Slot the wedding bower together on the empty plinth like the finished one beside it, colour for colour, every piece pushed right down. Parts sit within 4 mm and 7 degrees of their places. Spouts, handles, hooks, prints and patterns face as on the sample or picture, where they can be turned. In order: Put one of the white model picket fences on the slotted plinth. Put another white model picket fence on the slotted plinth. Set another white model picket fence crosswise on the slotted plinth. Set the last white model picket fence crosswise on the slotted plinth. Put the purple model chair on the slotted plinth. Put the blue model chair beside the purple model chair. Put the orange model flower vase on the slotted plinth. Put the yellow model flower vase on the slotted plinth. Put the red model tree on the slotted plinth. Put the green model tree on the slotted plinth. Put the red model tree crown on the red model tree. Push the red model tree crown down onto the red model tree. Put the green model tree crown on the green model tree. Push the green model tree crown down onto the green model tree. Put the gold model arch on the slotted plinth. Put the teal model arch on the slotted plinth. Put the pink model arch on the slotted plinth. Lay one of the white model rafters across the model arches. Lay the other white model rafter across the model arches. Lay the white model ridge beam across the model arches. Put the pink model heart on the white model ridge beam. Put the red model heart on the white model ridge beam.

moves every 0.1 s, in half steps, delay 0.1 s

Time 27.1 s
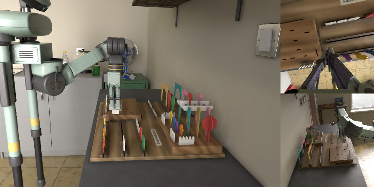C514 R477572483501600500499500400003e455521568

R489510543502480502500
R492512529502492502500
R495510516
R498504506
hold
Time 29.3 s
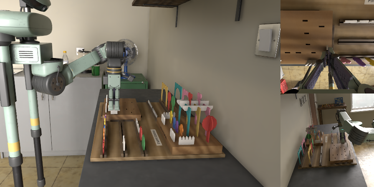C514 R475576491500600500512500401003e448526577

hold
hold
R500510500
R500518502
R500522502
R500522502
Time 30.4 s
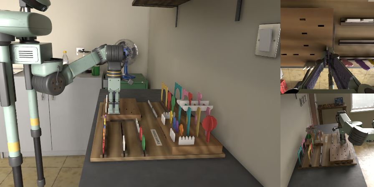C514 R475580491500600500512500401003e448527577

R500504500
R500496500
R500494500
R500490500
R500468500
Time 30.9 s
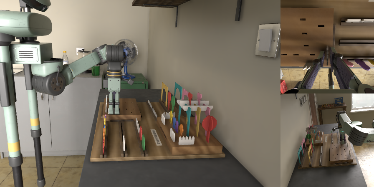C514 R475580491500600500512500401016e448527577

R500444494500502500500
R506448470500510500500
R514466439500520500500e555482448
R522484414500538500500
R524494406500554500500
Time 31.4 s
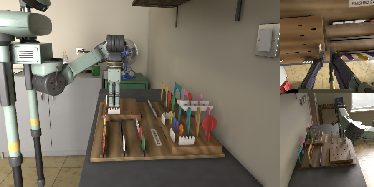C514 R477569482500600500501500400016e453522571

R520500412500562500500
R518502417500566500500
R517504423498564498500
R517502425498564498500
R517502427498564498500
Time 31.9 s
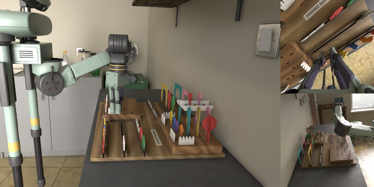C514 R482569460500600500446500416016e471524550

R517502429500562500500
R517504427500564500500
R517504423498562500500e533524420
R520504412498564498500
R522508406498560498500
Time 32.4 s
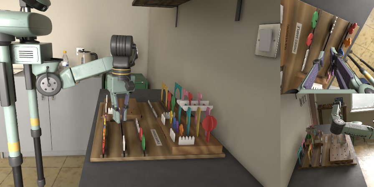C514 R487569440499600500409499460016e482529530

R520516410500544498500
R517526423500526498500
R511540451498512498500
R505548480498504500500
R502544498
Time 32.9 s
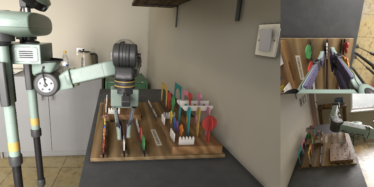C514 R491576421500600501401500488016e486533509

R502536502
R500520502
hold
R500500500
hold
R500500500500500500484
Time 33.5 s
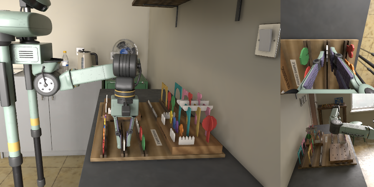C514 R491583421500600500401500488016e487536510

hold
hold
hold
hold
hold
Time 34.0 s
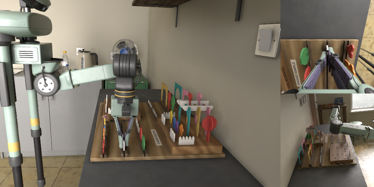C514 R491582421500600500401500488004e487536510

hold
hold
hold
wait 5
R500494500
R500474502
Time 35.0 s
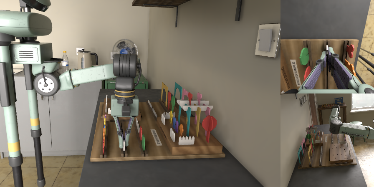C514 R491582421500600500401500488003e487536510

R498454506
R496440526500498500500
R491442551500496500500
R488452581500486500500e479458578
R483470601500476500500e469454600
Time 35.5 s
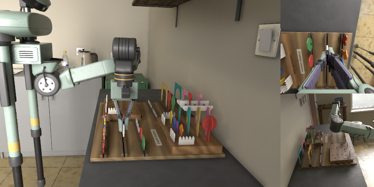C514 R490570428500600499401500486003e485531515

R480482614500466500500e464470613
R478492620502460502500e462492615
R478496622502454504500e454496613
R478496618502450502500
R478494620500446502500
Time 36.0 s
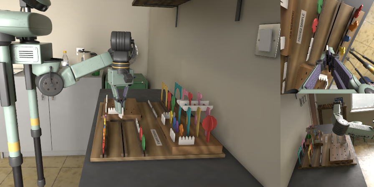C514 R484566459500600500412500453003e475524544

R478494618500446502500
R478496620502442502500
R478496622502440502500
R478494620500442502500
R480494620500444502500e395518579
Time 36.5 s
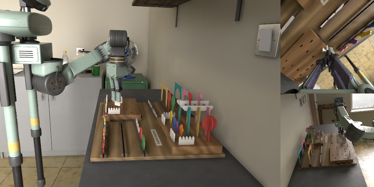C514 R478565491500600500447500415003e453524572

R480496622502446502500
R480496618502450500500e375498555
R478494618502452500500e365484541
R478494620502454500500e372498533
R480498616500462502500e379498520
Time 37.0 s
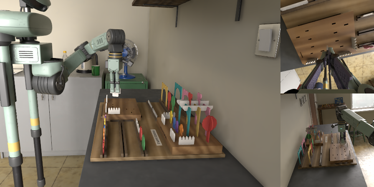C514 R472563523500600500491500400003e420525590

R481506610500468502500e388494510
R482516593502480500500e412508508
R487528573502490500500e440524508
R493538551e456514503
R496542534e464496496
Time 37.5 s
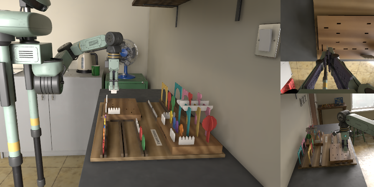C514 R468567547500600499512499401003e395528593

R497534516e478492496
R499524508
R500512504
hold
hold
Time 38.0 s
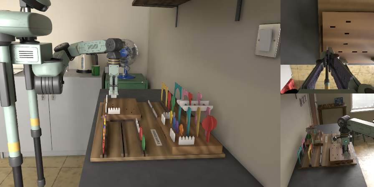C514 R468574551500600500512500401003e389528593

R500504500
R500510500
R500512500
R500510500
R500510500
R500510500
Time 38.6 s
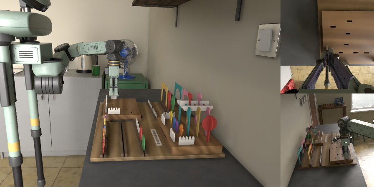C514 R468576551500600500512500401003e389529593

hold
hold
hold
R500510500
R500518500
R500522500
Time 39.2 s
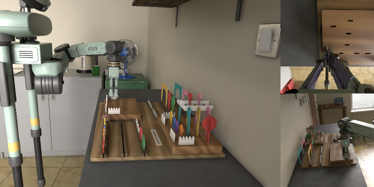C514 R468577551500600500512500401003e389530594

R500522500
hold
R500512500
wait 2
R500510500500500500510
R500506500
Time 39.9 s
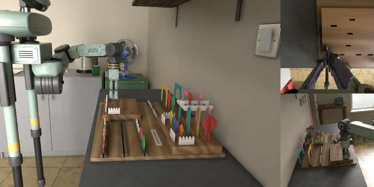C514 R468580551500600500512500401003e389531594

R502502500
R500494500
R500494500
R500492500
R500470500
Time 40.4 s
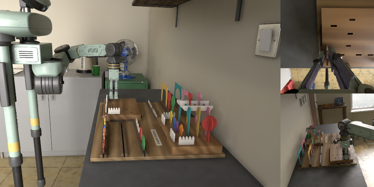C514 R468580551500600500512500401016e389531594

R500448496
R500444474500504500500
R502456444500512500500
R504474414500528500500
R503486394500546500500
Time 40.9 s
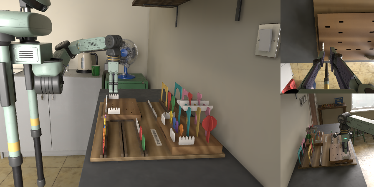C514 R468569545500600500508500400016e392524592

R503494392500556500500
R503498396500562500500
R501500404498562500500
R502500410498562500500
R502500412498560500500
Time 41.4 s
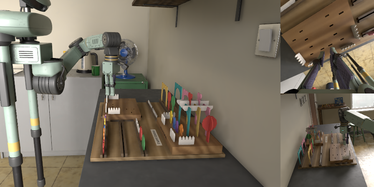C514 R468567518500600501459501409016e415520589

R502500414498560500500
R502500412498562500500
R504500412500560500500
R504500406500560500500
R503500398498560500500
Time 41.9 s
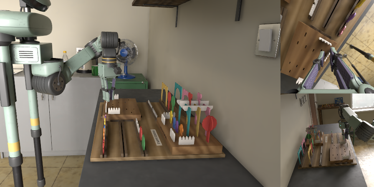C514 R469567494500600501417500445016e441519578

R503502394498554500500
R501508394498548500500e588500410
R502518410498530500500e581524420
R501530432e566536435
R502546466
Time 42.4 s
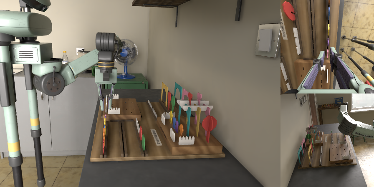C514 R469568467500600500401500488016e465519556

R501554490
R500548500
R500534502
R500518502500500500500
hold
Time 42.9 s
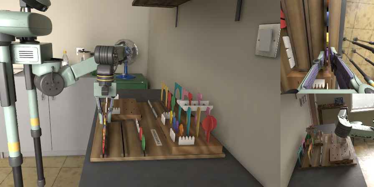C514 R470580462500600500401500488016e471525552

hold
R500500500
R500500500500500500484
hold
hold
hold
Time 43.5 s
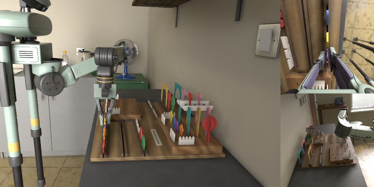C514 R470581462500600500401500488009e471525553

hold
hold
hold
hold
hold
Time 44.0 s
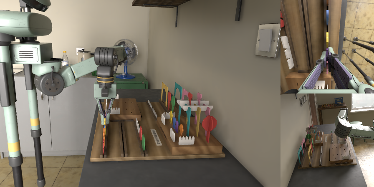C514 R470581462500600500401500488003e471525553

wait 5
R500496500
R500476500
R500456502
R501440514
R502432532
R501442566
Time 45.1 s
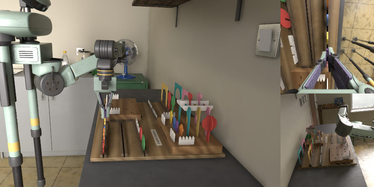C514 R470572463500600500401500488003e469522553

R501456598
R502478616
R502494622502500500500e408520594
R502504620e388502588
R502508612e385498574
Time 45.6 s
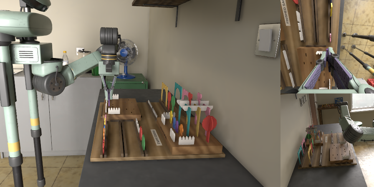C514 R470563488500600499401500488003e452526574

R501516600e390498558
R502524582e413508542
R502530560e442518530
R501532544e453512521
R500530526e465498510
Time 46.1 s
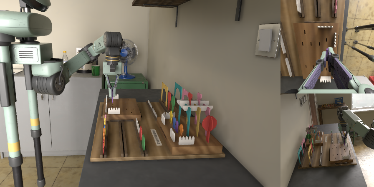C514 R471567513500600500401500488003e427528589

R501522512e476490504
R500512504e488492501
hold
hold
hold
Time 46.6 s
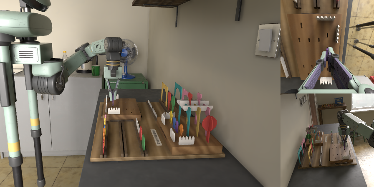C514 R471572516500600500401500488003e421527590

R500506500
R500510500
R500510500
R500510500
R500510500
R500508500
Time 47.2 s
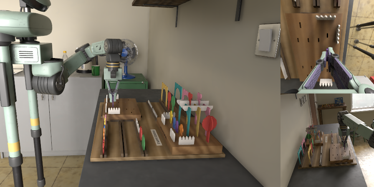C514 R470574516500600500401500488003e421528590

R500506500
hold
hold
R500510500
R500518500
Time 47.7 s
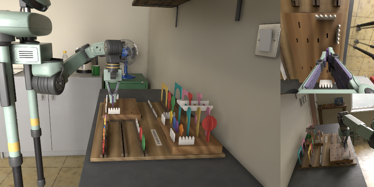C514 R470575516500600500401500488003e421529591

R500522500
R500522502
R500516500
hold
hold
R500510502500500500510
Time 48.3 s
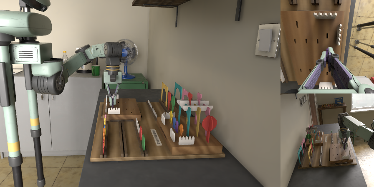C514 R470578516500600500401500488003e421530591

R500506502
R500502502
R500498500
R500494498
R500490500
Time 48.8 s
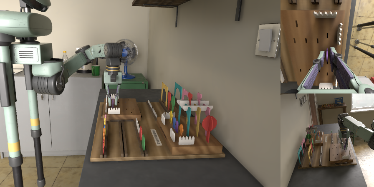C514 R471578516500600500401500488016e421530591

R500468500
R500444498
R501434488
R502438470
R503462430
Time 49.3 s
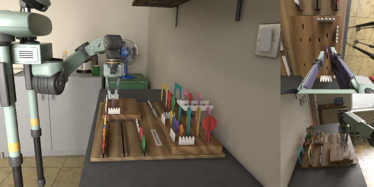C514 R471568515501600500401501488016e422525589

R503484392
R503500373e612470432
R503506371e633504425
R503510373e630514413
R503510373e616508402
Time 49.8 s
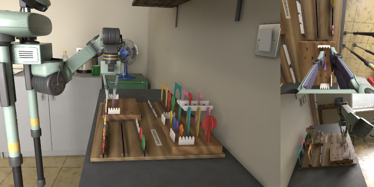C514 R471563486500600501401500488016e452517569

R503508369498500500500e611516390
R503510371e594514385
R504514377e568500385
R502516382e562514385
R501526398e551524402
